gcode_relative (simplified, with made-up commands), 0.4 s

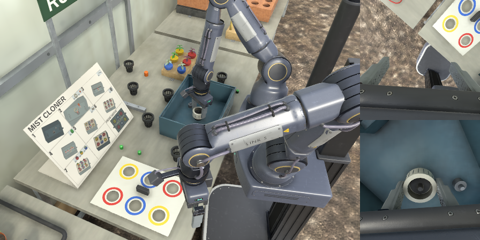R 331 -213 45, 0 0 -100, 70 -71 0, 55. L 320 401 325, 0 0 -100, 35 -94 0, 110. Base. Camera 312 792 1025, 7 -69 -72, -99 -13 3

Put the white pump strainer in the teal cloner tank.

T1 G91 G1 X0.2 Y0.3 Z-15.2 A0.0 B0.0 C0.0 S67.9
